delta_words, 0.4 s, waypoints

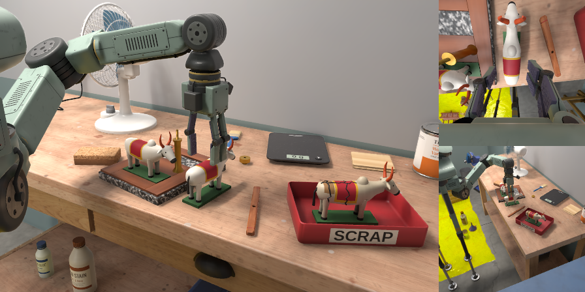R -26 306 752, 0 100 0, 80 0 -61, 60. Base. Camera 417, 1 36 93, 100 -2 0

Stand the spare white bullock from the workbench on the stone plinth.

R down 46 tipaway 0
